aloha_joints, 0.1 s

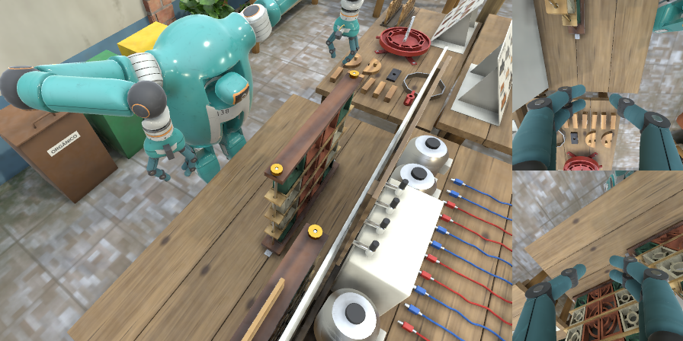R joints 139 95 -116 112 -62 92 142, 356 -351 446, 0 0 -100, 26 97 0, 33, tips 0 -26 145, 12 25 146, -12 25 146. L joints 102 113 -79 122 -67 96 -137, 295 416 409, 0 0 -100, -98 -20 0, 34, tips 0 26 145, 12 -25 147, -12 -25 146. Torso joints 488. Base. Camera 839 -498 1049, -46 40 -80, 68 73 -3
[1.775, 1.979, -1.380, 2.123, -1.169, 1.667, -2.398, 0.27, 0.000, 0.026, 0.145, 0.012, -0.025, 0.147, -0.012, -0.025, 0.146, 2.432, 1.663, -2.017, 1.960, -1.086, 1.608, 2.486, 0.26, 0.000, -0.026, 0.145, 0.012, 0.025, 0.146, -0.012, 0.025, 0.146, 0.488, 0.000, 0.000, 0.000]

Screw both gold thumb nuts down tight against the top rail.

[1.762, 2.014, -1.389, 2.140, -1.173, 1.649, -2.410, 0.27, 0.000, 0.026, 0.145, 0.012, -0.025, 0.147, -0.012, -0.025, 0.146, 2.424, 1.854, -2.024, 2.075, -1.171, 1.654, 2.452, 0.27, 0.000, -0.026, 0.145, 0.012, 0.025, 0.147, -0.012, 0.025, 0.146, 0.488, 0.000, 0.000, 0.000]
